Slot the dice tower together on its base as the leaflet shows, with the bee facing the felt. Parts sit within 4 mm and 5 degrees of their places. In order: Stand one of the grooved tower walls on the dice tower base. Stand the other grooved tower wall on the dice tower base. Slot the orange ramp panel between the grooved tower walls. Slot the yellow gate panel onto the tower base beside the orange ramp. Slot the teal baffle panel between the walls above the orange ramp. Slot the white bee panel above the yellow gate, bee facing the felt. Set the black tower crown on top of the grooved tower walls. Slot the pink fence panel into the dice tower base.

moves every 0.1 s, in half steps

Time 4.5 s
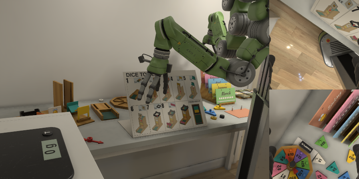C515 R625535636500594534588516456126t518426647i518574647m482574647r482426647e624518549 L521560463490599509553497585126t518574647i518426647m482426647r482574647e596532454

B517521486
B523527483
B529533479
B534539475
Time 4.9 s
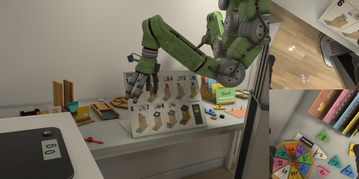C515 R620535628501594534586516452126t518426647i518574647m482574647r482426647e615517542 L508560460490599510557497582126t518574647i518426647m482426647r482574647e582532448

B538543472
B541547470
B544549468
B546552466
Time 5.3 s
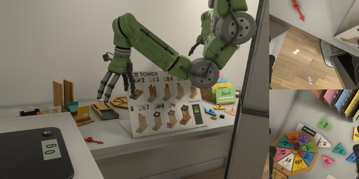C515 R609535615505594533582516444126t518426647i518574647m482574647r482426647e597518529 L483560457491599511564497577126t518574647i518426647m482426647r482574647e556532439

B547553465
B547554465
B547553465
B546552466
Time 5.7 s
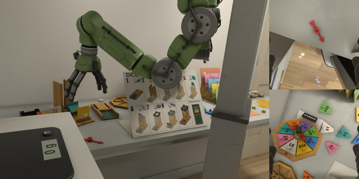C515 R596535600508594533575516436126t518426647i518574647m482574647r482426647e575518517 L454560457493599512572497570126t518574647i518426647m482426647r482574647e525532431

B544550467
B541547470
B538543472
B534538475
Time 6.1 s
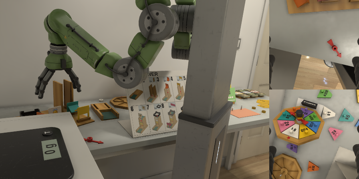C515 R582535589511594532569516430126t518426647i518574647m482574647r482426647e554518508 L428560459494599512578497563126t518574647i518426647m482426647r482574647e497532427

B529533478
B523528482
B518521486
B512514491
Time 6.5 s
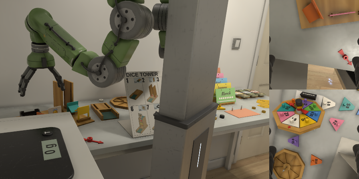C515 R574535582513594531565516426126t518426647i518574647m482574647r482426647e542518503 L412560461495599513581497558126t518574647i518426647m482426647r482574647e480532426

B506507496
hold
hold
L505494503499514506500t500497500i500504500m500504500r500496500
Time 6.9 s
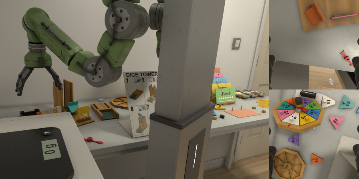C515 R573535582513594531565516425126t518426647i518574647m482574647r482426647e540518503 L411560462495599513581497558126t518574647i518426647m482426647r482574647e477532425

L501492504499530508500t500491500i500509500m500509500r500491500
L498490510497550515500t500488500i500512500m500512500r500488500
L497486515497568521500t500490500i500511500m500511500r500489500
L500486526495582525500t500492500i500511500m500511500r500489500
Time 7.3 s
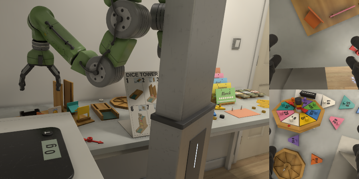C515 R573535582513594531565516425126t518426647i518574647m482574647r482426647e540518503 L411558464489598514596507527108t518562647i518438647m482438647r482562647e479532425

L503486532492588528500t500494500i500511500m500511500r500489500
L503486539490590529500t500495500i500511500m500511500r500489500
L503488541490592529500t500494500i500511500m500511500r500489500
L503490544489592527500t500493500i500511500m500511500r500489500
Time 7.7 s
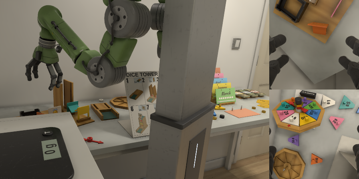C515 R573535582513594531565516425126t518426647i518574647m482574647r482426647e540518503 L411555472479596518589527462088t518555647i518451647m482451647r482549647e480532424

L501492546486590527500t500492500i500511500m500511500r500489500
L498492548483590527500t500492500i500512500m500512500r500488500
L500494550482592525500t500491500i500512500m500512500r500488500
L501492551482592525500t500491500i500512500m500512500r500488500e489488509
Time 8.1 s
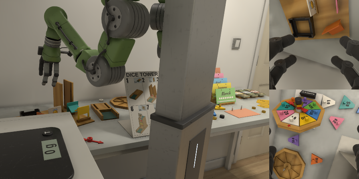C515 R573535582513594531565516425126t518426647i518574647m482574647r482426647e540518503 L411554483474594522539531414064t518545647i518464647m482464647r482536647e478531425

L501492551482592525500t500491500i500512500m500512500r500488500
L501494551482592525500t500489500i500506500m500506500r500494500
L501496551480590527500t500488500i500506500m500506500r500494500
L499494552480590527500t500487500i500504500m500504500r500496500
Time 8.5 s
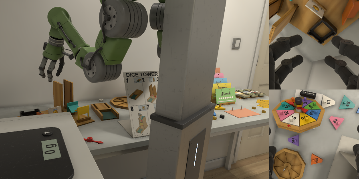C515 R573535582513594531565516425126t518426647i518574647m482574647r482426647e540517502 L411552494473592527471519406041t518532647i518475647m482475647r482525647e475529428

L501496554479592525500t500496499i500508498m500508498r500492498
L501496554479592525500t500485495i500524491m500524491r500476491
L499498552478590526500t500498500i500502500m500502500r500498500
L501496554478590526500t500488497i500512496m500512496r500488496
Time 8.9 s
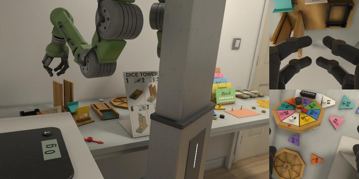C515 R573535582513594531565516425126t518426647i518574647m482574647r482426647e540517502 L411552506475592529418495443012t518519644i518490642m482490642r482510642e471527434

L501496554479590525500t500503502i500488504m500488504r500512504
L499498552479592525500
L501500551478592526500t500506502i500489503m500489503r500511503
L501500551478590526500
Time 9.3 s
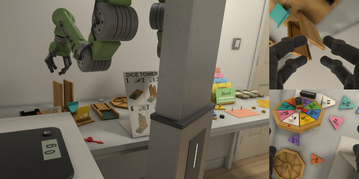C515 R573535582513594531565516425126t518426647i518574647m482574647r482426647e540517502 L411552518478593530404474508025t518521646i518480646m482480646r482520646e466524442

L501498551479592525500
L500500550478592524500
L500500550478592524500
L501500548478592524500
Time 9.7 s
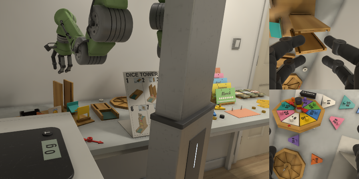C515 R573535582513594531565516425126t518426647i518574647m482574647r482426647e540517502 L410552529481594528436467570028t518522646i518479646m482479646r482521646e462519451

L501502546478590524500
L501504546478590524500
L500504544478592524500
L501506538478592521500
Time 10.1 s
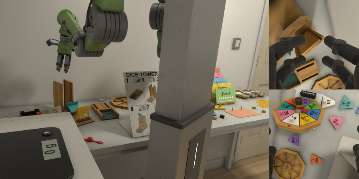C515 R573535582513594531565516425126t518426647i518574647m482574647r482426647e540517502 L410554540482596523499476597028t518522646i518479646m482479646r482521646e458514460

L500508534477592519500
L499510527478584518500
L501512520482574515500
L502510512486556511500
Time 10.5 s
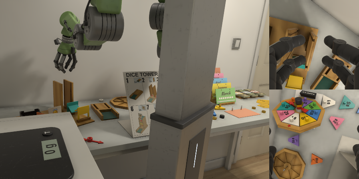C515 R573535582513594531565516425126t518426647i518574647m482574647r482426647e540517502 L410556546483597518558495581028t518522646i518479646m482479646r482521646e456509467

L501506504491538508500
hold
hold
L500498497500500500500
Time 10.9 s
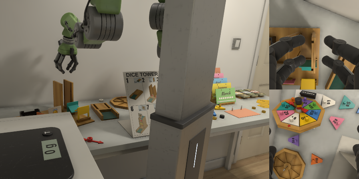C515 R573535582513594531565516425126t518426647i518574647m482574647r482426647e540517502 L411557547483597517571500570028t518522646i518479646m482479646r482521646e456508468

L500498497
hold
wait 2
L501498494
hold
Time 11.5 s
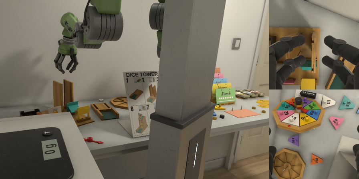C515 R573535582513594531565516425126t518426647i518574647m482574647r482426647e540517502 L411557547483597517571501570028t518522646i518479646m482479646r482521646e456508468

hold
L499498496
hold
hold
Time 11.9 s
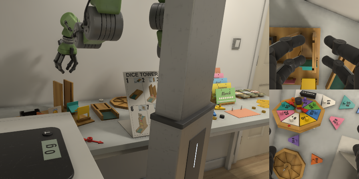C515 R573535582513594531565516425126t518426647i518574647m482574647r482426647e540517502 L410557546483597517571501570028t518522646i518479646m482479646r482521646e456508468

L503516495
L505532493503500500500
L506546492
L505548493
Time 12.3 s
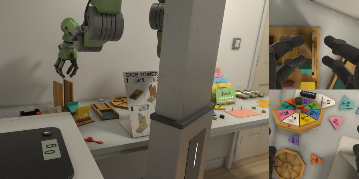C515 R573535582513594531565516425126t518426647i518574647m482574647r482426647e540517502 L411564546483597517571500570028t518522646i518479646m482479646r482521646e457511467

L505546496
L500538497500498500500
L500532497
L500526497
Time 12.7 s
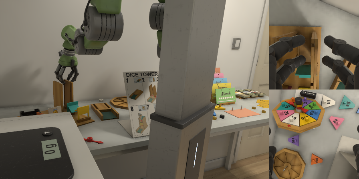C515 R573535582513594531565516425126t518426647i518574647m482574647r482426647e540517502 L411572546483597517570500571028t518522646i518479646m482479646r482521646e457513466

L502518496
hold
hold
hold
Lt500497500i500502500m500502500r500498500
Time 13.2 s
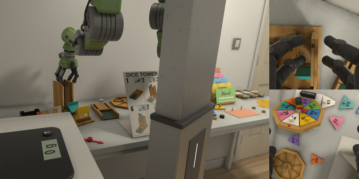C515 R573535582513594531565516425126t518426647i518574647m482574647r482426647e540517502 L412574546483597517570500571028t518522646i518479646m482479646r482521646e457514466

Lt500495500i500504500m500504500r500496500
Li500504500m500504500r500496500
Lt500495500i500504500m500504500r500496500
Lt500495500i500504500m500504500r500496500
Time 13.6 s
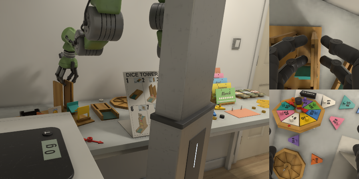C515 R573535582513594531565516425126t518426647i518574647m482574647r482426647e540517502 L412574546483597517570500571017t518516646i518483646m482483646r482517646e457514466

Lt500495500i500504500m500504500r500496500
Lt500495500i500504500m500504500r500496500
Lt500495500i500504500m500504500r500496500
Lt500495500i500504500m500504500r500496500
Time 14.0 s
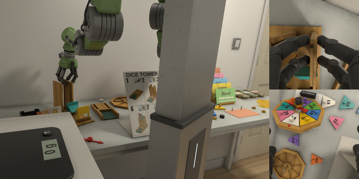C515 R573535582513594531565516425126t518426647i518574647m482574647r482426647e540517502 L412574546483597517570500571008t518511647i518487647m482487647r482513646e457514466

Lt500501500i500502500m500505500r500496500
Lt500501500i500499500m500499500r500496500
Lt500498499i500502499m500502499r500499500
Lt500484493i500520490m500520490r500481490
Lt500472484i500537477m500538477r500465477
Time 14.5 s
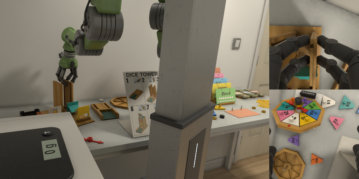C515 R573535582513594531565516425126t518426647i518574647m482574647r482426647e540517502 L412574546483597517570500571006t518510647i518488646m482488646r482510646e457514466

L500496497t500465476i500546464m500546464r500455464
L500486497i500545466
L500476497t500467477m500545465r500457466
L500468497
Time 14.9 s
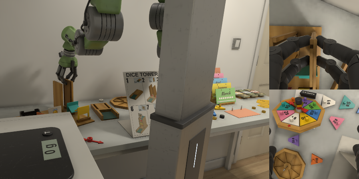C515 R573535582513594531565516425126t518426647i518574647m482574647r482426647e540517502 L411572546483597517570500571003t518508646i518489645m482489646r482508645e457514466

L502464499
L508460501500504500500e501480502
L521458503500506500500
L548458507500510500500
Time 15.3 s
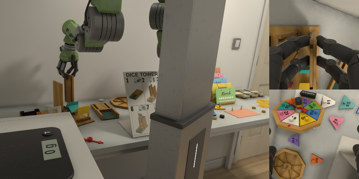C515 R573535582513594531565516425126t518426647i518574647m482574647r482426647e540517502 L413564546483597518572500569003t518508646i518489645m482490646r482508645e458511466

L572460515500514500500
L592472520500516500500
L600484524500516500500
L603498524499516498500
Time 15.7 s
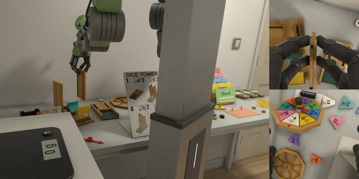C515 R573535582513594531565516425126t518426647i518574647m482574647r482426647e540517502 L431559550485597520579500561003t518508646i518489645m482490646r482508645e465510466

L601502525499516498500
L602510522500516497500
L599516522502516499500
L588522518502514499500
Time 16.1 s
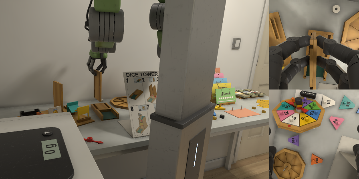C515 R573535582513594531565516425126t518426647i518574647m482574647r482426647e540517502 L453561556487597521586500552003t518508646i518489645m482490646r482508645e472511467

L574526517500514500500
L550526510502512499500
L528522503502508499500
L510514500
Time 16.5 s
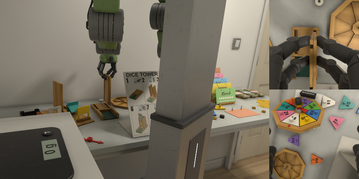C515 R573535582513594531565516425126t518426647i518574647m482574647r482426647e540517502 L464566559489597522590500544003t518508646i518489645m482490646r482508645e476512468

hold
L500498497
hold
L500498497
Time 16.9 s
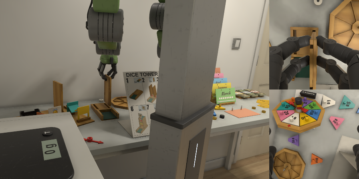C515 R573535582513594531565516425126t518426647i518574647m482574647r482426647e540517502 L465567559489597522590500544003t518508646i518489645m482490646r482508645e476513468

L499504498
L497508500
L497510500
L499508498
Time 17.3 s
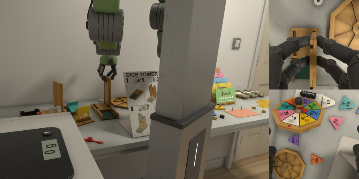C515 R573535582513594531565516425126t518426647i518574647m482574647r482426647e540517502 L464569560489597522590500544003t518508646i518489645m482490646r482508645e476513469

L500506497
L500506497
L500508497
L500508497
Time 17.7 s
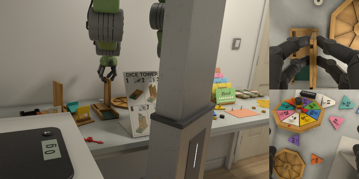C515 R573535582513594531565516425126t518426647i518574647m482574647r482426647e540517502 L464570560489597522590500544003t518508646i518489645m482490646r482508645e476513469

hold
L501506494
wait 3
Li500545466r500458468
hold
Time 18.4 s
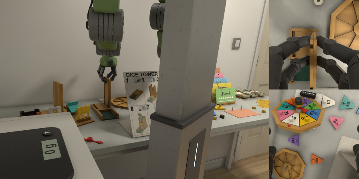C515 R573535582513594531565516425126t518426647i518574647m482574647r482426647e540517502 L464570560489597522590500544003t518508646i518489645m482490646r482508645e475513469

hold
hold
hold
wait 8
L499500496
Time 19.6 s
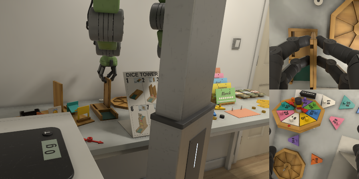C515 R573535582513594531565516425126t518426647i518574647m482574647r482426647e540517502 L464570560489597522590500544003t518508646i518489645m482490646r482508645e476513469

L499494496
L500488497
L500484497
hold
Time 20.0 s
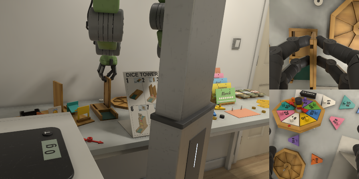C515 R573535582513594531565516425126t518426647i518574647m482574647r482426647e540517502 L464569560489597522590500544003t518508646i518489645m482490646r482509645e475513469

L502494496
hold
hold
L501498494498504501500
